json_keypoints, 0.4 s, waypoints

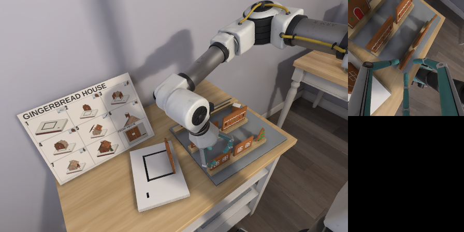R 360 -29 119, -4 -38 -92, -99 13 -1, 46, tips 0 -30 200, 25 15 200, -25 15 200. Base. Camera 124 320 691, 57 -45 -68, -68 -73 -9
{"arm": {"points": [364.5, 16.8, 229.5, 392.8, -33.1, 119.0, 327.2, -24.7, 118.2], "thumb": [0.0, -29.7, 199.7], "index": [25.4, 14.9, 199.6], "middle": [-25.2, 14.7, 199.6]}, "base": [0.0, 0.0, 0.000]}

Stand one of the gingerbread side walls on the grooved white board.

{"arm": {"points": [368.8, 19.9, 217.5, 389.9, -39.8, 110.3, 325.2, -26.1, 110.3], "index": [25.4, 15.1, 199.5], "middle": [-25.3, 14.8, 199.6]}, "base": [0.0, -0.2, 0.000]}
